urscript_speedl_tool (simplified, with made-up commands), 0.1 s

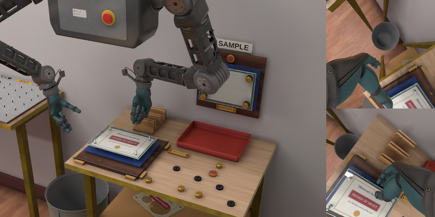R -107 921 1613, -31 67 -68, 30 75 59, 22, tips 15 29 124, 24 65 126, 7 66 126, -10 40 66. L -361 931 1619, 78 50 -37, 45 -87 -21, 96, tips 15 12 123, 24 -106 124, 6 -106 125, -10 -41 66. Base. Camera 1025, 1 47 88, 100 -1 0

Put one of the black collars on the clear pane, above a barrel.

right: speedl(in_tool([-0.002, -0.006, -0.004, -0.02, 0.02, 0.00]), a=5)
right: rq_move(197)
right: set_thumb([0.000, 0.000, 0.000])
right: set_index([0.000, 0.000, 0.000])
right: set_middle([0.000, 0.000, 0.000])
right: set_ring([0.000, 0.000, 0.000])
left: speedl(in_tool([0.000, 0.000, 0.000, 0.00, 0.00, 0.00]), a=5)
left: rq_move(0)
left: set_thumb([0.000, 0.000, 0.000])
left: set_index([0.000, 0.000, 0.000])
left: set_middle([0.000, 0.000, 0.000])
left: set_ring([0.000, 0.000, 0.000])
set_base([0.000, 0.000, 0.00])
